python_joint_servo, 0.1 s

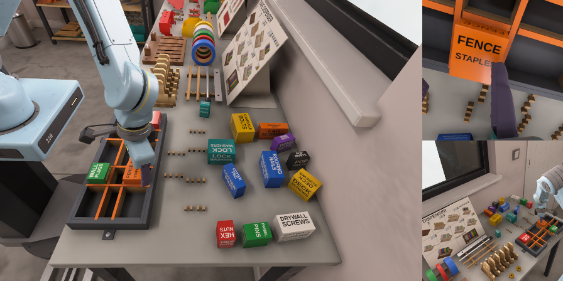R joints -6 42 -36 113 14 46 -85, 477 -173 82, -13 -8 -99, -47 88 0, 65. Torso joints 518. Base. Camera 630 -509 510, 5 69 -73, 100 -2 6
arm.servo_j([-0.112, 0.735, -0.630, 1.970, 0.247, 0.803, -1.480])
arm.gripper.move(0.065)
torso.move(0.518)
base.move(0.000, 0.000, 0.000)

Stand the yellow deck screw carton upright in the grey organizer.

arm.servo_j([-0.125, 0.833, -0.611, 1.747, 0.048, 0.919, -1.607])
